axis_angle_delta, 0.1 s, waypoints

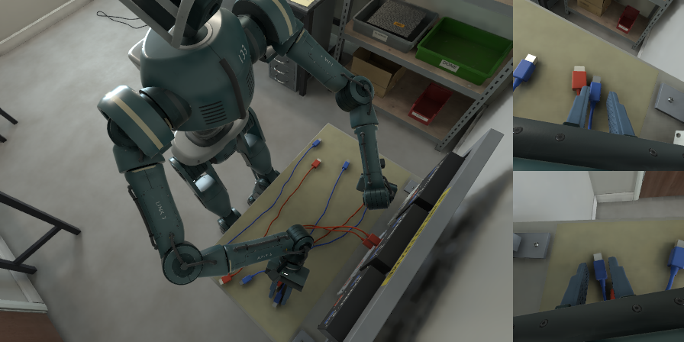R 480 -250 26, 19 -64 -74, -97 -26 -2, 30. L 490 254 24, -19 67 -72, 96 29 1, 26. Base. Camera 542 -296 945, -37 30 -88, 74 67 -8

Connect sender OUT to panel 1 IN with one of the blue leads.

right position: 0.0 0.0 -0.8; rotation: 0.66 -0.50 0.55 0.1
left position: 0.4 0.7 -0.6; rotation: 0.00 0.01 -1.00 5.5
base: 0.0 0.0 0.0
